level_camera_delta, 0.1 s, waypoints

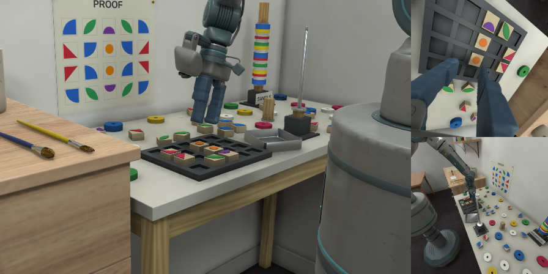R -6 259 1065, -18 96 -23, -60 -30 -75, 43. Base. Camera 348, 1 28 96, 100 -4 0

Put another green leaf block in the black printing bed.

R460510580501475500500
